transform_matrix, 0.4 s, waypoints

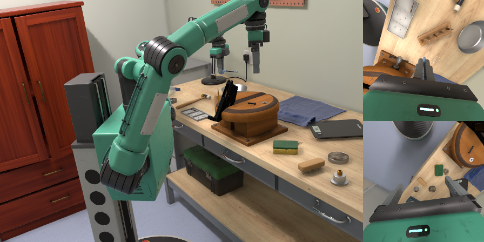R 499 48 1207, 0 0 -100, 0 100 0, 110. L 310 634 1040, 1 0 -100, 47 88 0, 5. Camera 521 -1220 1536, -22 90 -38, 98 19 -11
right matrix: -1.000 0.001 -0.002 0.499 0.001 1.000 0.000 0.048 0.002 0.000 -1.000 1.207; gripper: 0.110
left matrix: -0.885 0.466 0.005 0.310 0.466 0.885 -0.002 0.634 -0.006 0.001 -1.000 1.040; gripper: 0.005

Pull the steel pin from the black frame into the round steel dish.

right matrix: -1.000 0.001 -0.001 0.499 0.001 1.000 -0.001 0.049 0.001 -0.001 -1.000 1.207
left matrix: -0.963 0.259 -0.070 0.320 0.259 0.966 0.019 0.784 0.073 0.000 -0.997 0.973; gripper: 0.000
